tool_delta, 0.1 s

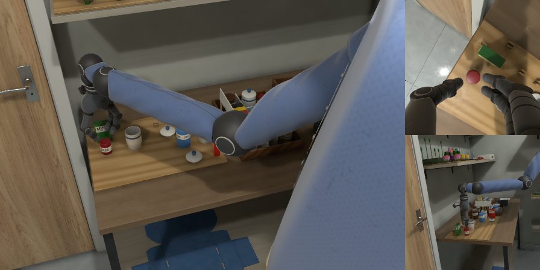R -361 919 1164, -4 100 3, 69 1 73, 39, tips 0 -32 177, 15 30 178, -15 30 178. Base. Camera 1021, -1 63 78, 100 2 0

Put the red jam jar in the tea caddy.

R499500516500495500501t500500500i500499500m500500500 B500500500
